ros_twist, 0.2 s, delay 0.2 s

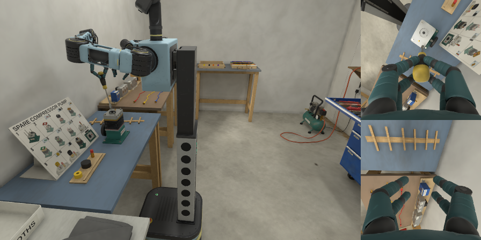R 404 -327 324, 36 -9 -93, 92 19 34, 46, tips 18 -31 131, 19 31 131, -19 31 131, -19 -31 131. L 405 -64 384, -19 -1 -98, 83 53 -16, 6, tips 19 12 129, 19 -10 130, -19 -10 130, -19 13 130. Base. Camera -204 1111 667, 11 -90 -42, -99 -12 0

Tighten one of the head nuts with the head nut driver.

right_twist: {linear: {x: 0.000, y: 0.000, z: 0.000}, angular: {x: 0.00, y: 0.00, z: 0.00}}
right_gripper: {position: 0.046}
right_thumb: {thumb_x: 0.000, thumb_y: 0.000, thumb_z: 0.000}
right_index: {index_x: 0.000, index_y: 0.000, index_z: 0.000}
right_middle: {middle_x: 0.000, middle_y: 0.000, middle_z: 0.000}
right_ring: {ring_x: 0.000, ring_y: 0.000, ring_z: 0.000}
left_twist: {linear: {x: -0.017, y: 0.005, z: 0.001}, angular: {x: -0.24, y: -0.07, z: -1.63}}
left_gripper: {position: 0.000}
left_thumb: {thumb_x: 0.000, thumb_y: 0.000, thumb_z: 0.000}
left_index: {index_x: 0.000, index_y: 0.000, index_z: 0.000}
left_middle: {middle_x: 0.000, middle_y: 0.000, middle_z: 0.000}
left_ring: {ring_x: 0.000, ring_y: 0.000, ring_z: 0.000}
cmd_vel: {linear: {x: 0.000, y: 0.000}, angular: {z: 0.00}}
